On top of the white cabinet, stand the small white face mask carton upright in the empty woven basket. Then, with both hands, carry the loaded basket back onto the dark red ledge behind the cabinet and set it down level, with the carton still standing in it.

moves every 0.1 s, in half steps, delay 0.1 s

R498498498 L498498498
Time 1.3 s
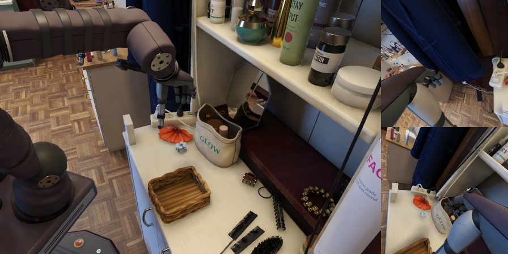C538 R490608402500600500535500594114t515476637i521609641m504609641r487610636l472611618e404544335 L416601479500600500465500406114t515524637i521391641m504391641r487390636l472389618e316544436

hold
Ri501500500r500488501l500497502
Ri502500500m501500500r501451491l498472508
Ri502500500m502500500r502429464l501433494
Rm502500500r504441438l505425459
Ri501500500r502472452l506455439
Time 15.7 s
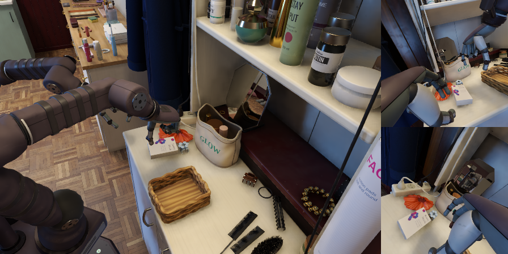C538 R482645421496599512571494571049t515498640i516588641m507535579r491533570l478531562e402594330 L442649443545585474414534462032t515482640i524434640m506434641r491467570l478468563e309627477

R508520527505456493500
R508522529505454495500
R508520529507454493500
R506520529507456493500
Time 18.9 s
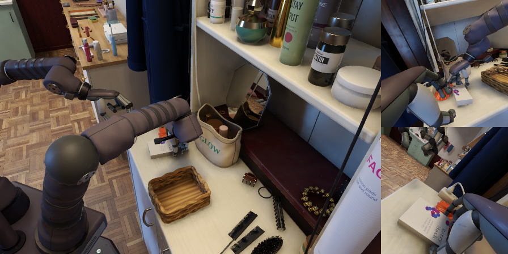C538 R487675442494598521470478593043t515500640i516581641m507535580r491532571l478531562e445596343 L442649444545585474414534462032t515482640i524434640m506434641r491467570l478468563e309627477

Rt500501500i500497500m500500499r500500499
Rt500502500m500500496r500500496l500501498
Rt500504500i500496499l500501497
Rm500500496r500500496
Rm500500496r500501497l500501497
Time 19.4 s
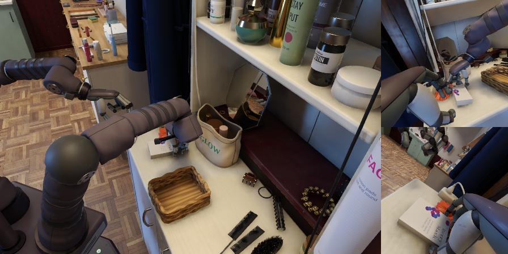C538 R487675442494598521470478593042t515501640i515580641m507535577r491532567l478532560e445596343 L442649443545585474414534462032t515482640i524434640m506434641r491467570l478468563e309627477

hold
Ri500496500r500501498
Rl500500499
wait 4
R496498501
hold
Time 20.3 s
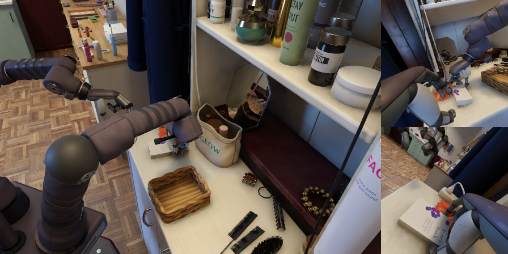C538 R487675442494598521470478593042t515501640i515580641m507535573r491534563l478533557e445596343 L442649443545585474414534462032t515482640i524434640m506434641r491467570l478468563e309627477

hold
hold
R491484498498500500500
R487470497496500499500
R481452496491500498500
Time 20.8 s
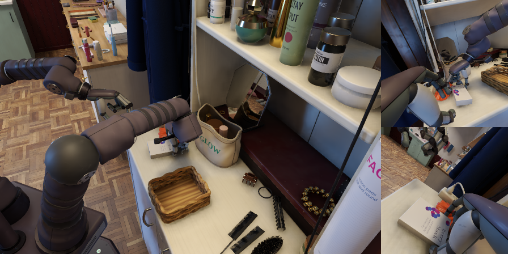C538 R486674442494598520470479593042t515501640i515580641m507535573r491534563l478533557e445596342 L442649444545585474414533462032t515482640i524434640m506434641r491467570l478468563e309627477

R476444495489500496500
R471442496487500495500
R466444493485500495500
R460448492483500495500
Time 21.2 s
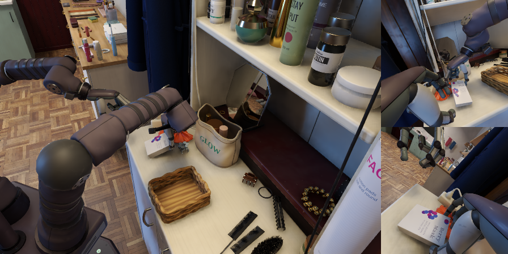C538 R482665441496599514469486594042t515501640i515580641m507535573r491534563l478533557e441596339 L442649443545585474414533462032t515482640i524434640m506434641r491467570l478468563e309627477

R455450491483500495500
R451454488485500495500
R451460488487500497500
R454466487491500498500
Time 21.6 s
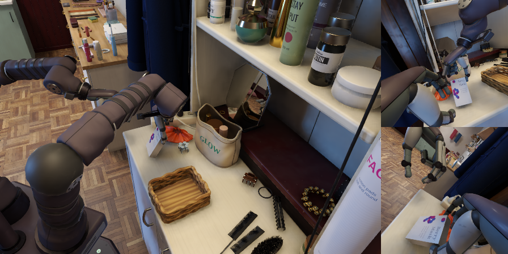C538 R475657439499600504469496595042t515501640i515580641m507535573r491534563l478533557e438596335 L442649444545585474414533462032t515482640i524434640m506434641r491467570l478468563e309627477

R463474489494500499500
R476484493t499504500m500501499
hold
hold
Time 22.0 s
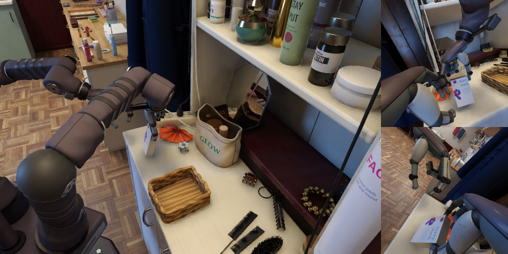C538 R470653437500600500469500595042t515501640i515580641m507535573r491534563l478533557e437597333 L442649444545585474414533462032t515482640i524434640m506434641r491467570l478468563e309627477

hold
R501494494500504498500t500505500i500494499
R504486489499510496500t500510500i500490498m500500499r500501499l500500499
R510474480499520494500t501513500i501486498m500500497r500501497l500501498
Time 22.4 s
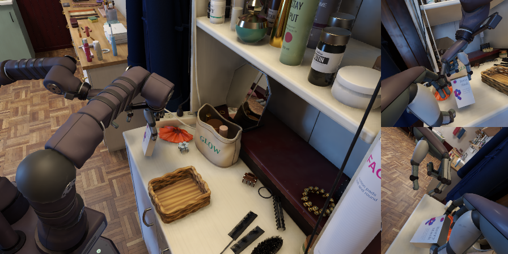C538 R470652437500600500471500596042t514501640i515580641m507536572r491534563l478533557e436597332 L442649444545585474414533462032t515482640i524434640m506434641r491467570l478468563e309627477

R512466471497528495500t501514500m500500496r500501497l500501497
R519460463496536493500t501514500i501486498r500501497
R520458459496540491500m500501497r500501497l500501498
R524458456496542489500r500501498l500501498
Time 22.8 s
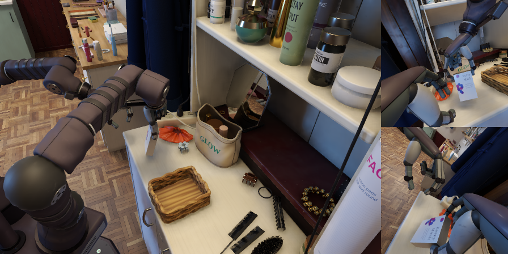C538 R472648432503600498485502599041t514502640i515579641m507536568r491535560l478534554e432597329 L442649443545585474414534462032t515482640i524434640m506434641r491467570l478468563e309627477

R525460454496544489500
R527466452496544491500
R527472450496544491500
R528478447496544491500
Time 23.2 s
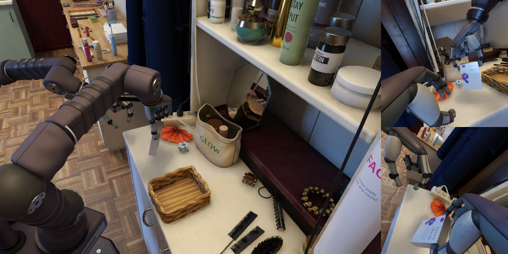C538 R478640423508599494515505599041t515502640i515579641m507537566r491536558l478535552e422598324 L442649444545585474414533462032t515482640i524434640m506434641r491467570l478468563e309627477

R530482445496544489500
R532486445494544489500 L504498489502500498500
R533490442494544489500 L509498476501500496500
R535496442494544491500 L520500457500500492500
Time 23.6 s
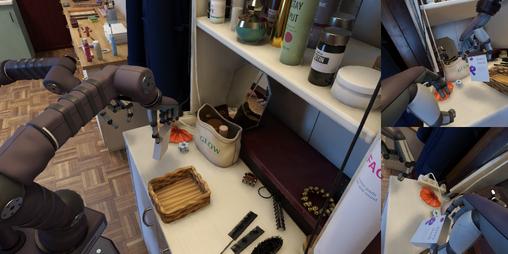C538 R483638415512599489538506592041t515502640i515579641m507537566r491536558l478535552e415598323 L442649443545585474414534462032t515482640i524434640m506434641r491467570l478468563e310627477

R537498439496544491500 L528500445500500488500
R535500440496544489500 L534498434501500485500
R535500440496544489500 L537498429501498484500
R535500440496544489500 L536498427501498484500
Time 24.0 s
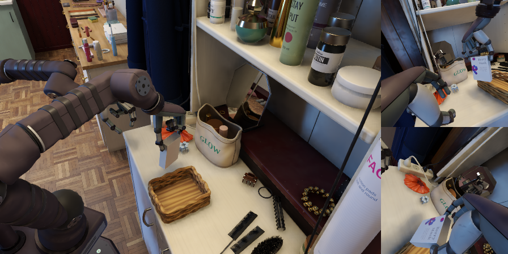C538 R491637403514597482565505576041t515502640i515579641m507537566r491536558l478535552e405596325 L448648433551582474417540462032t515482640i524434640m506434641r491467570l478468563e315619472

R537500439496542491500 L536498427501498484500
R534500446496540491500 L535498432501500485500e544462465
R529500451496534491500 L532498436501500485500e546474474
R521500463496526493500 L526500448500500490500
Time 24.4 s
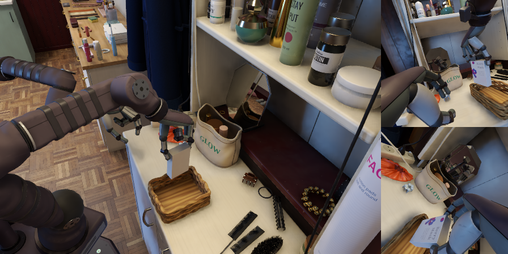C538 R497638394514596477581503559041t515502640i515579641m507537566r491536558l478535552e400595329 L455648422558578475420547462032t515482640i524434640m506434641r491467570l478468563e320613467

R513498475497518495500 L517500464500498492500
R505498487498510498500 L510498480
hold
hold
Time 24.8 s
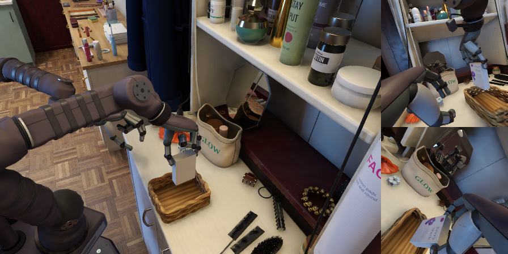C538 R500638388513595473588501548041t515502640i515579641m507537566r491536558l478535552e398594332 L459648415562574475423551461032t515482640i524434640m506434641r491467570l478468563e326611464

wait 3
L496498501
L495498503
hold
hold
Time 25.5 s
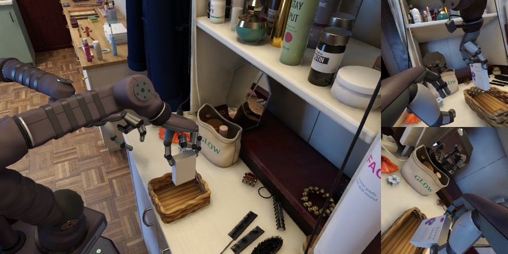C538 R500638388513595473588501548041t515502640i515579641m507537566r491536558l478535552e398594332 L459648415562574476423551461032t515482640i524434640m506434641r491467570l478468563e326611464

hold
R500510502
R501522506
R502542510
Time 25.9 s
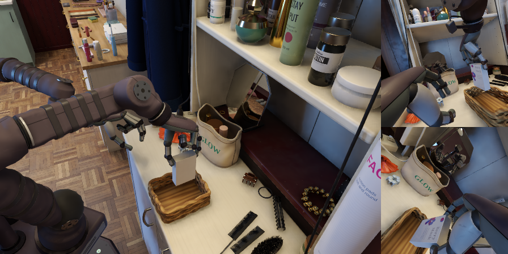C538 R500639388513595473588501548041t515502640i515579641m507537566r491536558l478535552e398594332 L459648415562574476423551461032t515482640i524434640m506434641r491467570l478468563e326611464

R502554510
R502564508
R499564504
R498556500
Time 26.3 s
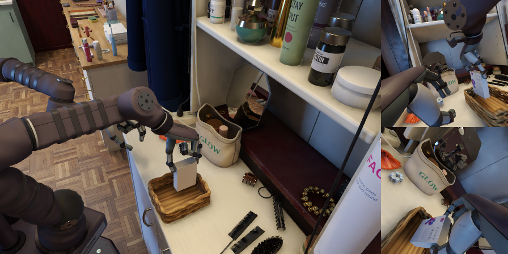C538 R501649390513595473588501548041t515502640i515579641m507537566r491536558l478535552e398593333 L459648415562574476423551461032t515482640i524434640m506434641r491467570l478468563e326611464

R498544498
R498530498
R498518498
hold
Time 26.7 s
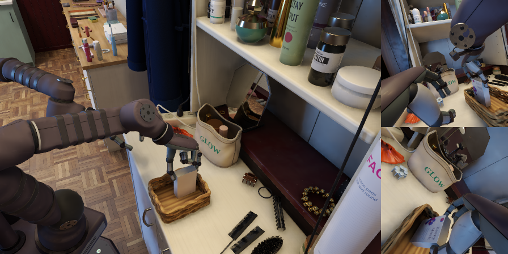C538 R501657390513595473588501548041t515502640i515578640m507537566r491536558l478535552e397592335 L459648415562574476423551461032t515482640i524434640m506434641r491467570l478468563e326611464

Rt501511500i500490498m500500499
Rt500504500i500497500m500500499
Rt500499500i500501500m500500501
Rt500497500i500503500m500500501
Rt500495500i500505500
Rt500490500i500511500m500498506r500498505l500498504
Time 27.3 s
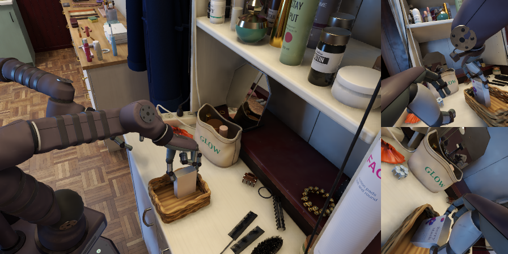C538 R501657390513595473588501548044t514500640i515581640m507537567r491536558l478535552e397592335 L459648415562574476423551461032t515482640i524434640m506434641r491467570l478468563e326611464

Rt500494500m500499507r500498506l500498505
R498498500t500498500i500505500m500499507r500498507l500498506
Rm500500507r500499506l500499506
Rm500499506r500499505l500499505
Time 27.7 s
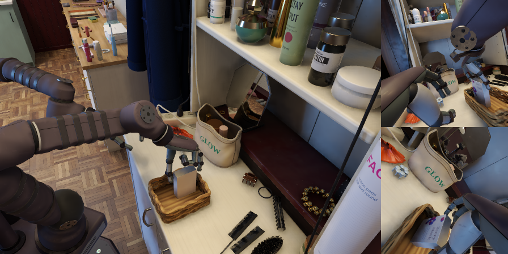C538 R501657390513595473588501548056t514492640i515591641m507536574r491534564l478533557e397592335 L459648415562574476423551461032t515482640i524434640m506434641r491467570l478468563e326611464

Rt501501500r500499504
hold
hold
R499484496
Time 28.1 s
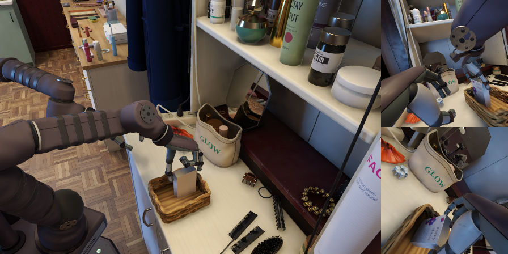C538 R501657390513595473588501548054t515494640i515591641m507535579r491532570l478532562e397592335 L459648415562574476423551461032t515482640i524434640m506434641r491467570l478468563e326611464

R502468489502500500500 L499500496
R500450478507500503500 L503502485
R495442466513498505500 L511506471
R482454453523498514500 L519510453
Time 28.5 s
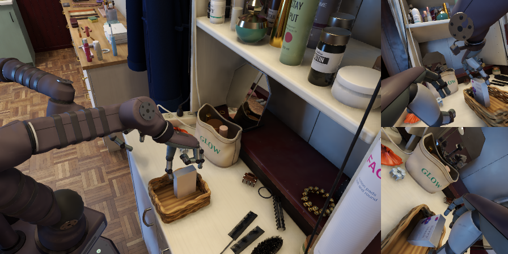C538 R501650387512596477588501548054t515494640i515591641m507535579r491532570l478532562e396594332 L460649413562574476423551461032t515482640i524434640m506434641r491467570l478468563e328610464

R471472447530496518500t500505500i500494500 L524514438
R462490442535494521500t500511500i500488500 L529516431e568502484
R460496445537492521500t500511500i500488500 L530516427e574504481
R458504443539492523500t500511500i500488500 L530518429e575506479
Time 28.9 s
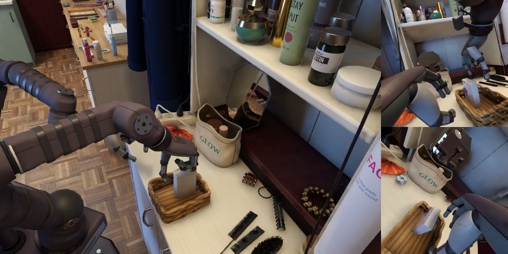C538 R496647380503600494586501551042t515501640i515582641m507535579r491532570l478532562e394599323 L464651403562574475423551461032t515482640i524434640m506434641r491467570l478468563e335610462

R456512446539494523500t500508500i500488500 L528518429500498498500e574504473
R453528448535494521500t500507500i500488500 L528518429e573504467
R452542457530494518500t500505500i500495500 L527516431e569506466
R459544468521496514500t500505500i500497500 L523512442e557506468
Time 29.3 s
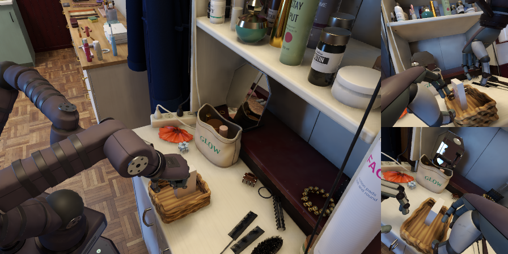C538 R487650371489598516584500554024t515512640i515567641m507535579r491532570l478532562e391610309 L470654391563574476424552461032t515482640i524434640m506434641r491467570l478468563e349611458

R469534478514498509500t500506500 L516510458e542506475
R482518489t500498500i501495499 L510504478e525502485
Rt500503500i500499500 Le513502493
Rt500503499i500497499
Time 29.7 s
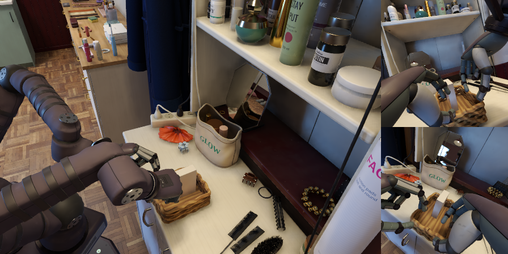C538 R482656368484596525583500555019t515515640i515564640m507535579r491532570l478532562e387618303 L473656383563574476424552461032t515482640i524434640m506434641r491467570l478468563e357612453

R498500500t501510499i501493498m500500497r500501497l500500498
Rt500501500i500502500m500500501r500500501l500500501
R498500500m500500501r500500501l500500501 L496500501
R498508500 L496510501
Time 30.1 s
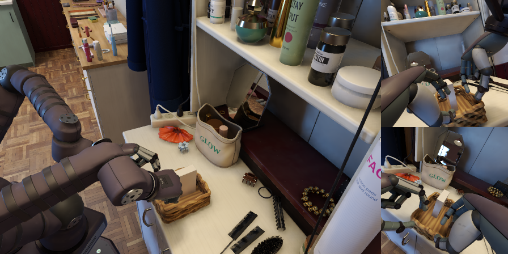C538 R482656368484596524583500555015t515520640i515564640m507535580r491532570l478532563e387618303 L473656383563574476424552461032t515482640i524434640m506434641r491467570l478468563e357612453

R496520501 L496522501
R496536501 L498536500
R496546501e494512493 L498546500
R496552499500502500500 L498554500
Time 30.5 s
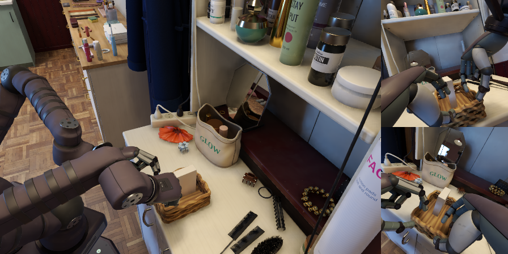C538 R482660368484596524583500555017t515518640i515566640m507535580r491532570l478532563e386619303 L473661383563574476424552461032t515482640i524434640m506434641r491467570l478468563e358613453

R496550499t500506500i500496500 L496554501t500494500i500504501m500506500e522524508
R496542499 L496546501i500504501e520520508
R498532500i500496500 L496534501t500494500i500505500m500506500e516516507
R498518500t500504500i500496500 L498518500t500495499i500507499m500506499
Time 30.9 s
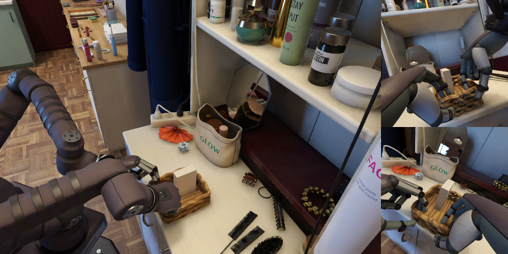C538 R482669368484596525584500555010t515524640i515562640m507535580r491532570l478532563e385620302 L472670383563574476424552461023t515476640i524438641m506439641r491467570l478468563e361616455

Rt500504500i500496500 Lt500495500m500506500
Rt500504500i500496500 L498502500t500496500i500501500m500505500
Rt500504500i500496500 Lt500497500m500505500
Rt500504500i500495500 Lt500501500m500506500
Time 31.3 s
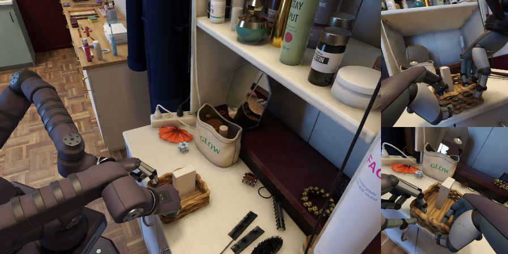C538 R482671368484596525584500555003t515528640i515558641m507535580r491532570l478532563e385620302 L472671383563574476424552461012t515471640i524441641m506446641r491467570l478468563e363617455

Rt500504500i500495500 Lm500506500
Rt500504500i500495500 Lt500499500i500502500m500501499
Rt500505500i500499500 Lt501487497i499507498m500505496r500500498l500500498
Rt500505498i501494497r500500499 Lt502476492i498512495m499510493r500500496l500500497
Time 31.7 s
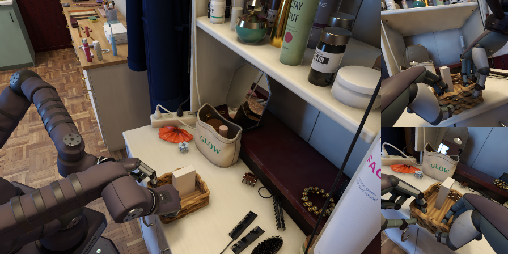C538 R482671368484596525584500555000t516532640i515554641m507535580r491532570l478532563e385620302 L472671383563574476424552461011t515472640i524442641m506449641r491467570l478468563e363617455

Rt501516494i503482492m500500497r500500497l500500497 L498498500500500500500t502474491i497513495m499513493
Rt502526489i504472485m500500496r500500496 Lt501481494i498510496m499511495r500500496l500499497
Rt502528488i504471484m500500496r500500496l500500497 Lt501481494i498511496m500511494r500499496l500499497
Rt502528488m500500496r500501496l500501497 Ll500499497
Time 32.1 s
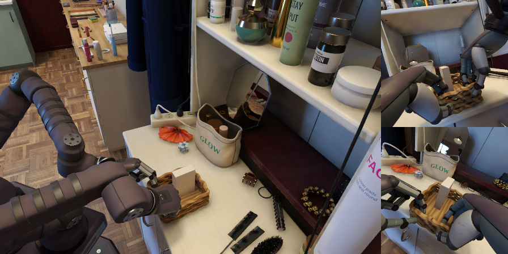C538 R482671368484596525584500555000t516534639i516553640m507535576r491532567l478532560e385620302 L472672383562574476424551461007t515469639i523444640m505450640r491467565l478467559e363617455

Rm500500496r500501496l500501497 Li498510496m500511494r500499497l500499497
Rm500500496r500501497l500501497 Lr500499497l500499497
Ri505471484m500500496r500501497l500501497 L498498502
Lr500499497l500499497
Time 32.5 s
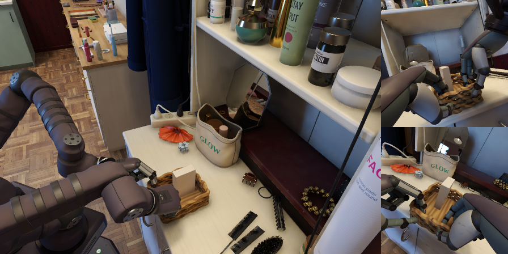C538 R482671368484596525584500555000t515534639i515553640m507535571r491534562l478533556e385620302 L472672383562574476424551461007t516469639i523444640m507450640r491466561l478466555e363617455

Rm500501496r500501497l500501497
L500498502i499510496r500499498
Rr500501497l500501498
Rm500502498r500502498l499501499
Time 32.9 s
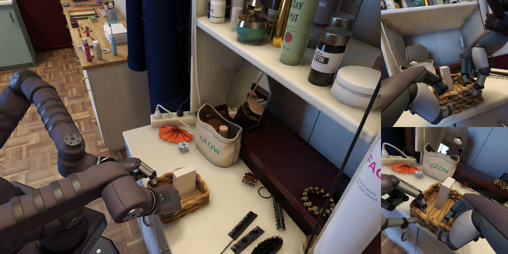C538 R482671368484596525584500555000t515534639i515553640m507536567r491535559l478534553e385620302 L473672383562574476424551461007t516469639i523444640m507450640r491465558l478465553e363617455

hold
R498496500 L498496502
R498486500e500490500 L498486502e500488502
R498472500e500474500 L498472502e500474502
R498456500e500458500 L498454500e500458500
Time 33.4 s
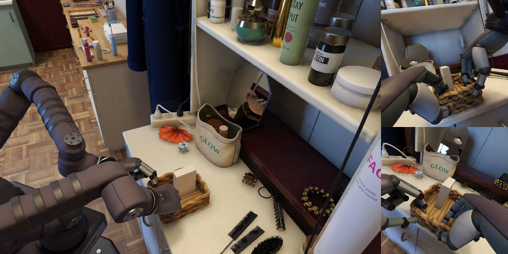C538 R482670368484596525584500555000t515534639i515553640m507538565r491537557l477535552e385620302 L473671384562574476424551461007t516469639i524444640m507450640r491464558l478465553e362617455

R498444500e500452500 L496442501t499480493m499510495r500499499l499499499e496448499
R498438500e500450500 L496436501t500477492i498511495m499512494e493444497
R498440500e500450500 L498440500t500476491i498512495e496446499
R500446500e500450500 L498446500t500475491i498513495m499513493e500450500
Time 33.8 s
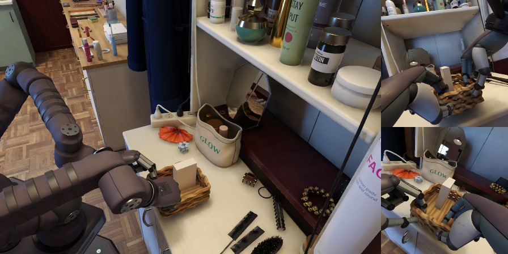C538 R481660368484596525584500555000t515534639i515553640m507538565r491537557l477535552e385610302 L472661384562574476424551461007t516468639i524444640m507449641r491464557l477464552e362606455

R500452500e500450500 L498452500t500473490i497513494m498514492e502452502
R498452500e500450500 L498452500t500472489i497514494m498515492e500452502
R498452500e500452500 L498450502e500450500
R498450500e500452500 L498448502e498450500
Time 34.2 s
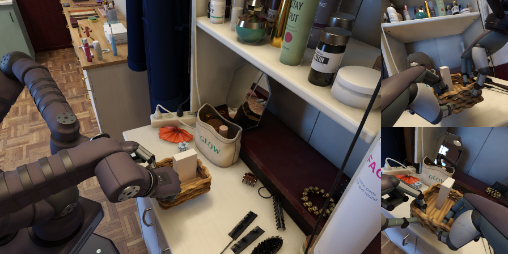C538 R482652368484596525584500555000t515534639i515553640m507538565r491537557l477535552e385603302 L473653383562574476424551461006t515468639i523444640m505450641r491463557l477464552e362600455

R498452500e500452500 L496450503e500452500
R498450500e500452500 L496450503e500452502
R498450500e500452500 L498448502e500452502
R498450500e500452500 L498450502e500452500
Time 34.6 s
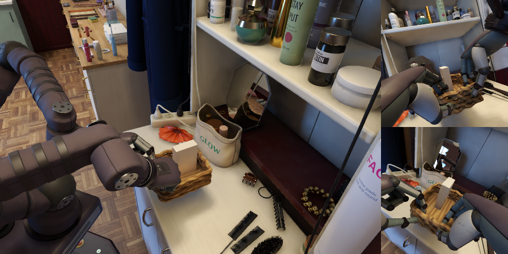C538 R482642368484596525584500555000t515534639i515553640m507538565r491537557l477535552e385593302 L472643383562574476424551461006t516468639i523444640m506450641r491463557l477464552e362589455

R500454498e500452500 L498452502e502454502
R498464498e500452498 L496462503e505458503
R498476500e500466498 L496476503e507472503
R498490500
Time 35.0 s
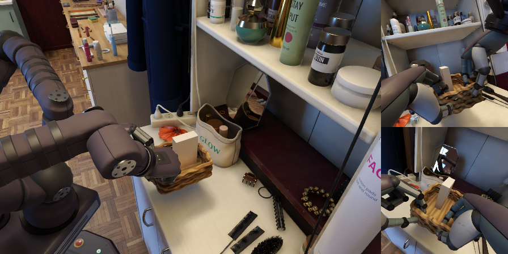C538 R482635368484596525584500555000t516534639i515553640m507538565r491537557l477535552e385585302 L473636383562574476424551461006t515468639i523444640m506450641r491463557l477464552e362582455

L498496502
hold
hold
R500498500 L498496502
R510500498 L508498500
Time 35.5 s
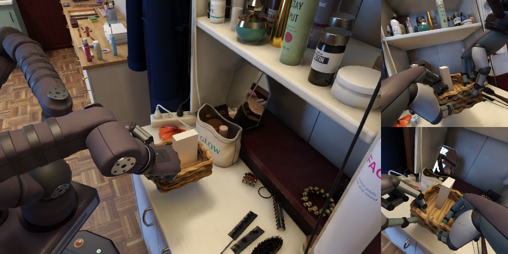C538 R482635368484596525584500555000t516534639i515553640m507538565r491537557l477535552e385584302 L473636383562574476423551461006t515468639i523444640m506450641r491463557l477464552e363581455

R522504498 L520502500
R542508496500498500500 L540508498500498500500
R558514496500496500500 L556514497500496498500
R578518494500496498500 L575518495500494498500t499473489m500514492e560534476
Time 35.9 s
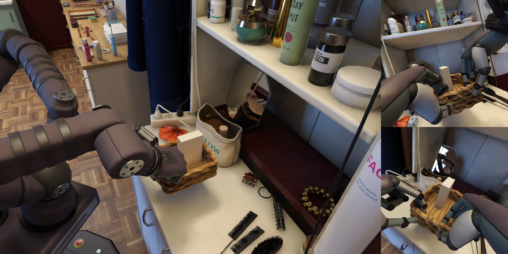C538 R486636367483595525583500555000t516534639i515553640m507538565r491537557l477535552e389583302 L477637383562575476423551461006t516468639i523444640m506450641r491463557l477464552e365582454

R595522495500496498500 L591522496502494498500e567542470
R608524500500494498500 L604522499502494498500e572546463
R615524505 L611524504502494498500e569548459
R617520513500496498500 L613520512500494498500e565548460
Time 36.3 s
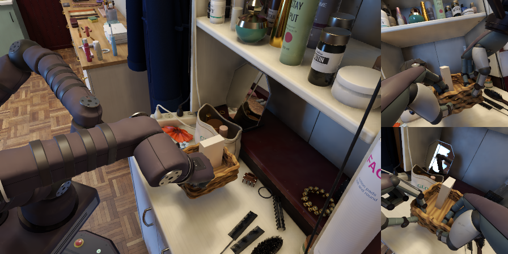C538 R504640367483595524581500558000t516534639i515553640m507538565r491537557l477535552e405579302 L494641382563575478425551458006t516468639i524444640m507449641r491463557l477464552e376589449

R615516522500496498500 L612518520e559548459
R612512530500496498500 L610512529500496498500e553548461
R609510535498496498500 L607510535502496498500e551550459
R606506540 L604506540502496498500e549552457
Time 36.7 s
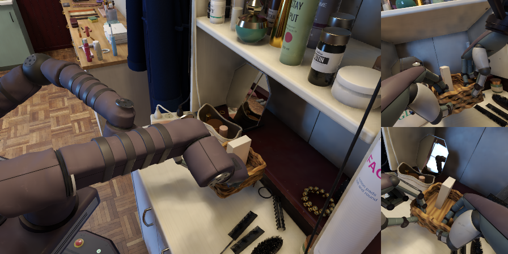C538 R527644372482595524580500561000t516534639i515552640m507538565r491537557l477535552e432577307 L516644387563575480426551456006t516468639i524444640m507449641r491463557l477464552e389599440

R605504544500498498500 L603506544502496498500
R605502546500498498500 L601504547500496498500
R603502544500496498500 L601504545
R596504542 L594504542
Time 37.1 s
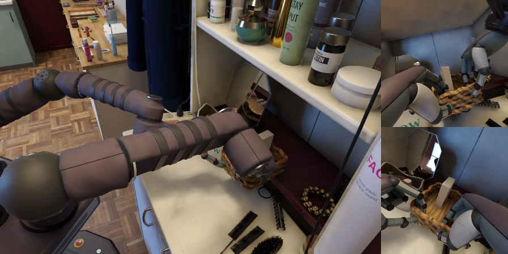C538 R543645379481595523578500562000t515534639i515552640m507538565r491537557l477535552e447579313 L533646393563575481427551454006t516468639i524444640m507449641r491463557l477464552e395606434

R585508538500498498500 L585506538501498496500
R568512531 L568512531
R548518523 L550518525501498496500
R527520513 L527522515
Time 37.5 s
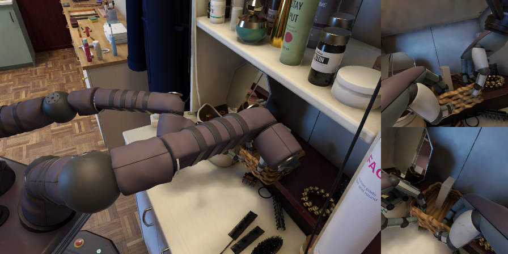C538 R559647386481596523577501563000t515534639i515552640m507538565r491537557l477535552e465586322 L548648400564575482428551453006t516468639i524444640m507449641r491463557l477464552e404621419

R513518505 L512520508502498498500
R504512501500500498500 L503512504
Rt501528488
hold
